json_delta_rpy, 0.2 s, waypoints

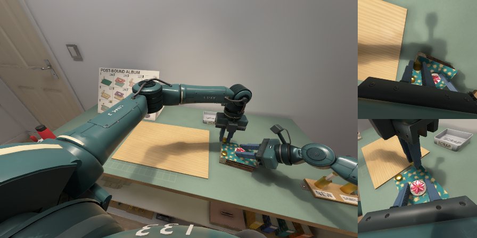R 514 -26 58, 20 80 -56, 97 -23 1, 40. L 534 48 71, -1 0 -100, 32 -95 -1, 21. Base. Head 29 36. Camera 106 42 453, 71 39 -59, 49 -87 0

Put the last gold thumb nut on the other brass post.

{"right": {"position": {"x": 0.2, "y": 0.3, "z": -0.1}, "rotation": {"roll": 0.1, "pitch": 0.2, "yaw": 0.0}, "grip": 0.28}, "left": {"position": {"x": -2.0, "y": -10.7, "z": -0.1}, "rotation": {"roll": 0.0, "pitch": -0.1, "yaw": 19.0}, "grip": 0.00}, "base": {"forward": -0.2, "left": 0.2, "turn_left": 0.0}}
